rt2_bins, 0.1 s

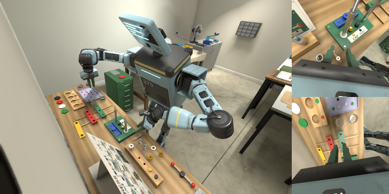R 416 -342 221, -1 -1 -100, -99 10 1, 15. L 372 109 76, 37 -52 -77, -82 -57 -1, 38. Base. Camera 804 539 761, -62 -54 -58, -68 73 5

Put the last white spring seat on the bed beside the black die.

0 128 128 128 128 128 128 220 126 146 128 128 127 132 163 128 128 128
